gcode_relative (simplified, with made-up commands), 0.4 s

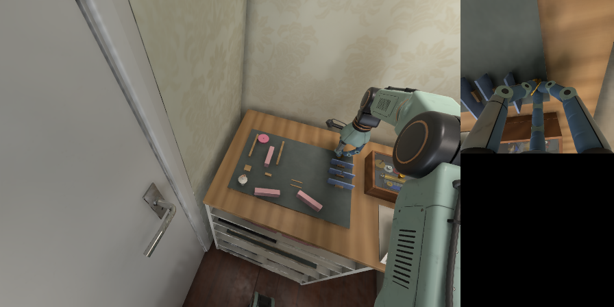R 633 2 35, 0 0 -100, 77 -64 0, 2, tips 0 -10 147, 6 5 146, -7 5 146. Base. Camera 40 236 699, 54 20 -82, 36 -93 0

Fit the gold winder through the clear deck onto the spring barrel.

G91 G1 X0.0 Y0.0 Z2.9 A0.0 B0.0 C0.0 S0.0
M100 (index) 0.0 -1.2 0.0
M100 (middle) -0.9 -0.6 1.0
